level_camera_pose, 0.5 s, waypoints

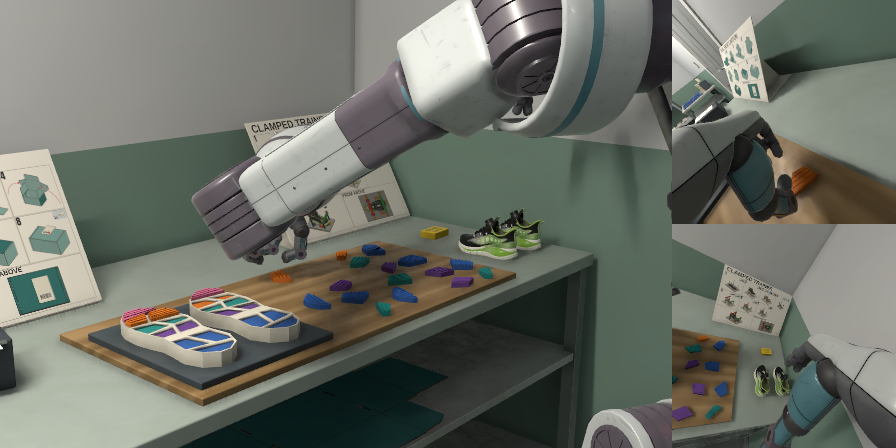R 389 206 1728, 0 100 0, -31 0 95, 119, tips 21 -14 152, 30 130 154, 6 130 155. L -116 489 1647, 1 100 -1, 97 -1 25, 18, tips 24 -31 134, 25 -85 135, 9 -54 93. Base. Camera 539, 0 24 97, 100 0 0
R597551682500600500469500595119t500500500i500500500m500500500 L471622662501600499597499525018t500500500i500500500m500500500 B500500500

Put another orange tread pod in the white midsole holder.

L473625666501600500595500531019i500500501
